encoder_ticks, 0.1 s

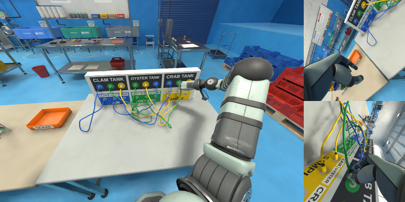R joints 153 41 -56 86 -69 -10 -106, 485 -550 973, 73 -33 -59, 47 88 8, 0, tips 13 31 104, 14 46 106, 5 38 53, -9 36 47. L joints 171 -13 -39 113 -46 -24 -25, 466 279 1080, 9 18 -98, -91 41 -1, 11, tips 13 -23 104, 13 -56 105, 6 -36 63, -8 -34 56. Torso joints 629. Base. Head -35 41. Camera 121 -50 1369, 61 -43 -66, -57 -82 0
3785,2516,1409,3031,1262,1931,837,0,13,31,104,14,46,106,5,38,53,-9,36,47,3988,1896,1609,3339,1524,1778,1759,11,13,-23,104,13,-56,105,6,-36,63,-8,-34,56,629,0,0,2048,1649,2519

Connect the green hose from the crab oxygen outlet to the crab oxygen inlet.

3789,2504,1416,2990,1277,1876,926,0,16,54,94,18,24,94,5,38,53,-9,36,47,3987,1896,1611,3338,1524,1778,1760,11,12,-23,104,13,-56,105,6,-36,63,-8,-34,55,629,0,0,2048,1649,2519
